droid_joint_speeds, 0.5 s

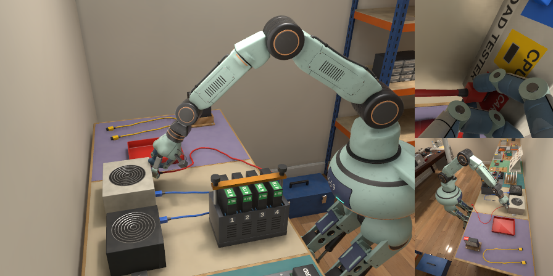R joints 11 40 86 17 14 -22, 659 -122 58, 51 -5 -86, 86 -5 51, 28, tips 0 28 100, 15 -12 137, -15 -11 137. Torso joints 239. Base. Camera 688 898 757, -18 -85 -49, -98 22 -2

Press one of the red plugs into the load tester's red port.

[-0.01, 0.00, 0.00, -0.02, 0.00, 0.02, 0.92, 0.000, -0.005, -0.009, 0.000, 0.000, 0.000, 0.002, 0.001, 0.002, 0.000, 0.000, 0.000, 0.000]
